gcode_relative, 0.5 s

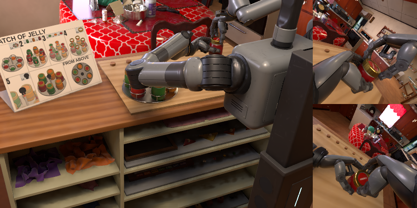R 539 -148 225, 0 0 -100, 98 -19 0, 50, tips 17 13 124, 27 80 125, 6 79 125, -14 43 56. L 537 -146 179, -50 -84 -20, -86 51 0, 53, tips 17 -14 124, 27 -83 125, 6 -84 125, -14 -42 57. Base. Camera -694 875 870, 73 -42 -54, -48 -88 4

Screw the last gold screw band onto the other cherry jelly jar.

T1 G91 G1 X0.0 Y-0.1 Z-0.6 A0.2 B0.2 C-55.0 S35.6
T2 G91 G1 X0.0 Y0.0 Z0.0 A0.0 B0.0 C0.0 S38.4
